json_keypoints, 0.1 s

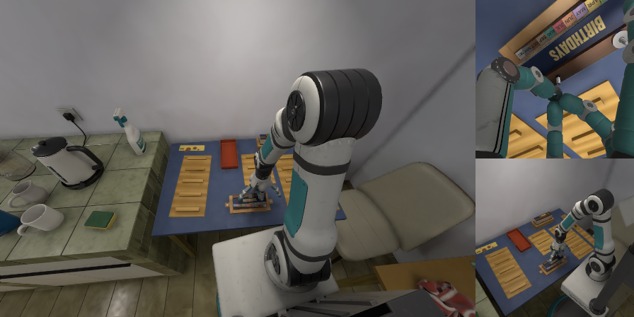R 387 -34 92, 0 0 -100, 99 -16 0, 12, tips 0 -14 132, 96 -31 141, 8 11 132, -8 12 132, -96 -31 141. Base. Camera 16 168 844, 62 -16 -77, -24 -97 0
{"arm": {"points": [387.5, -33.8, 211.7, 371.8, -31.5, 91.7, 403.0, -36.7, 91.7], "thumb": [0.0, -13.9, 132.1], "index": [96.0, -31.3, 141.4], "middle": [7.7, 11.2, 132.3], "ring": [-8.1, 11.5, 132.4], "little": [-95.9, -31.1, 141.4]}, "base": [0.0, 0.0, 0.000]}

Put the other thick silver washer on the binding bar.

{"arm": {"points": [387.5, -34.8, 211.7, 377.5, -33.4, 91.7, 397.3, -36.7, 91.7], "thumb": [0.0, -11.6, 129.8], "index": [96.3, -31.1, 141.2], "middle": [5.8, 9.0, 130.6], "ring": [-6.9, 9.5, 130.9], "little": [-96.6, -31.4, 140.8]}}
